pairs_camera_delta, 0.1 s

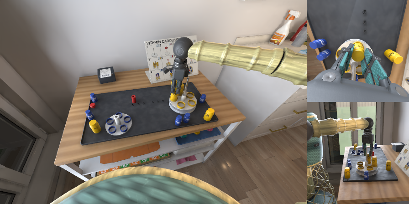R 128 -78 699, -1 69 72, 15 -71 68, 31. Camera 1372, 0 -70 -71

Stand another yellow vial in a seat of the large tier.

position x=+0 y=+5 z=+4 grip=-9
